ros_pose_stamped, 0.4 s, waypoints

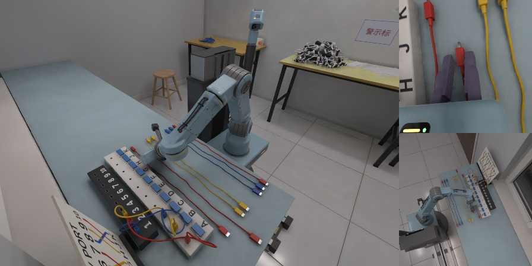R -56 -502 21, -79 -1 -62, -2 100 0, 16. Base. Camera 478 -782 555, -55 58 -60, 72 70 2
pose: {position: {x: -0.0563, y: -0.5016, z: 0.0207}, orientation: {x: 0.009, y: -0.899, z: 0.004, w: 0.438}}
gripper: {position: 0.0158}
base: {forward: 0.0000, left: 0.0000, turn_left: 0.000}

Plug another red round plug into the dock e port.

pose: {position: {x: -0.0601, y: -0.5021, z: 0.0114}, orientation: {x: 0.008, y: -0.899, z: 0.004, w: 0.438}}
base: {forward: -0.0001, left: 0.0000, turn_left: 0.000}
